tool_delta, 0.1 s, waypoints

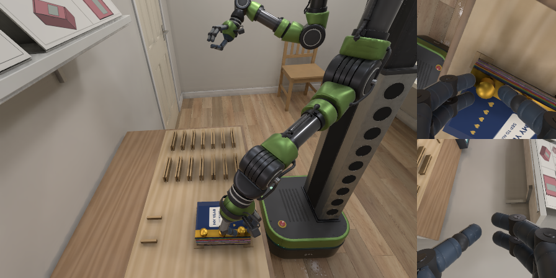R 1 237 993, -70 21 -68, -15 -98 -15, 11, tips 0 -14 145, 12 14 147, -12 14 147. L 51 571 310, 11 99 5, -93 12 -35, 25, tips 0 21 146, 12 -21 147, -12 -20 147. Base. Camera 1452, -4 62 79, 100 7 0

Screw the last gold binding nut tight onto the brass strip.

R500500500500501499500t500500500i500500500m500499500 L500499499500501501489t500494500i500505500m500504500 B500500500
